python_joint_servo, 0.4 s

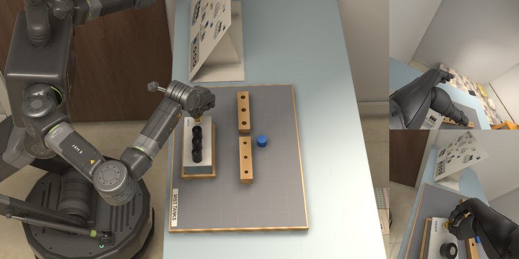R joints 96 50 -76 107 95 -65 -6, 492 -126 125, 0 0 -100, 47 88 0, 5, tips 15 36 124, 24 58 125, 6 55 125, -10 40 66, -22 39 59. L joints 75 35 -5 97 73 -82 77, 573 214 415, 20 -95 -24, -97 -22 5, 96, tips 15 12 123, 21 -106 124, 4 -106 125, -13 -107 122, -28 -104 102. Torso joints 194. Base. Camera 558 -1422 1637, -4 63 -77, 100 -2 -7
right.servo_j([1.671, 0.878, -1.334, 1.870, 1.665, -1.127, -0.100])
right.gripper.move(0.005)
right.move_thumb(0.015, 0.036, 0.124)
right.move_index(0.024, 0.058, 0.125)
right.move_middle(0.006, 0.055, 0.125)
right.move_ring(-0.010, 0.040, 0.066)
right.move_little(-0.022, 0.039, 0.059)
left.servo_j([1.313, 0.610, -0.085, 1.688, 1.270, -1.435, 1.344])
left.gripper.move(0.096)
left.move_thumb(0.015, 0.012, 0.123)
left.move_index(0.021, -0.106, 0.124)
left.move_middle(0.004, -0.106, 0.125)
left.move_ring(-0.013, -0.107, 0.122)
left.move_little(-0.028, -0.104, 0.102)
torso.move(0.194)
base.move(0.000, 0.000, 0.000)

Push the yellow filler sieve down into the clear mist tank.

right.servo_j([1.631, 0.883, -1.348, 1.876, 1.633, -1.094, -0.107])
right.gripper.move(0.000)
right.move_thumb(0.016, 0.047, 0.121)
right.move_index(0.023, 0.053, 0.124)
right.move_middle(0.006, 0.050, 0.123)
right.move_ring(-0.010, 0.040, 0.063)
right.move_little(-0.020, 0.039, 0.057)
left.servo_j([1.314, 0.608, -0.087, 1.682, 1.269, -1.434, 1.341])
